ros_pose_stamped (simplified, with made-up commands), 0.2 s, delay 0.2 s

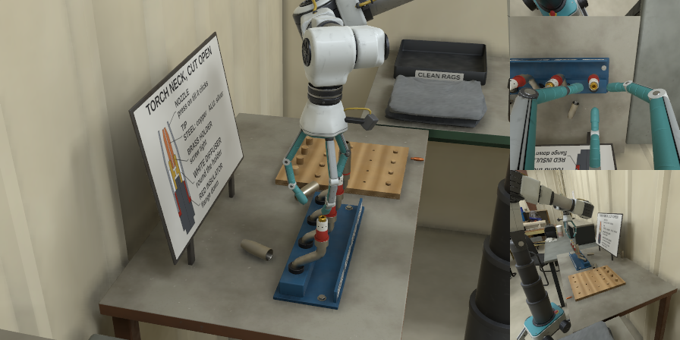R 473 27 210, 2 1 -100, 86 50 2, 46, tips 0 -30 199, 25 15 199, -26 15 200. Base. Camera 831 1052 869, -20 -86 -48, -97 24 -2
pose: {position: {x: 0.4732, y: 0.0275, z: 0.2101}, orientation: {x: 0.499, y: 0.867, z: 0.009, w: 0.008}}
gripper: {position: 0.0463}
thumb: {thumb_x: 0.0000, thumb_y: -0.0295, thumb_z: 0.1993}
index: {index_x: 0.0255, index_y: 0.0148, index_z: 0.1992}
middle: {middle_x: -0.0257, middle_y: 0.0147, middle_z: 0.1996}
base: {forward: 0.0000, left: 0.0000, turn_left: 0.000}

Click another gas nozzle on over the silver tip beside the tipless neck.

pose: {position: {x: 0.4768, y: -0.0304, z: 0.2328}, orientation: {x: 0.514, y: 0.855, z: 0.056, w: 0.023}}
gripper: {position: 0.0467}
thumb: {thumb_x: 0.0000, thumb_y: -0.0296, thumb_z: 0.1993}
index: {index_x: 0.0255, index_y: 0.0150, index_z: 0.1991}
middle: {middle_x: -0.0263, middle_y: 0.0145, middle_z: 0.1995}
